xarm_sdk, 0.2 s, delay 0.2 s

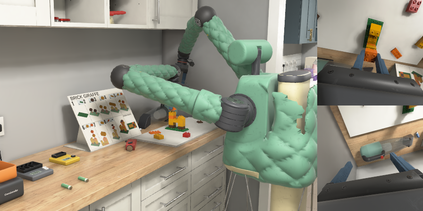R 732 -468 259, 11 14 -98, -1 99 14, 110. L 614 -186 146, 1 -1 -100, 3 100 -1, 30. Camera -544 1833 576, 52 -84 -18, -85 -53 0
right.set_servo_cartesian([731.6, -467.8, 258.8, 172.1, 6.4, 179.5])
right.set_gripper_position(850)
left.set_servo_cartesian([614.3, -185.8, 146.0, -179.4, 0.5, 178.2])
left.set_gripper_position(235)

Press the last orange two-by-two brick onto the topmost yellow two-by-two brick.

right.set_servo_cartesian([731.2, -467.0, 259.3, 172.2, 6.4, 179.5])
left.set_servo_cartesian([613.6, -183.8, 139.9, -175.6, 4.4, 178.4])
left.set_gripper_position(176)
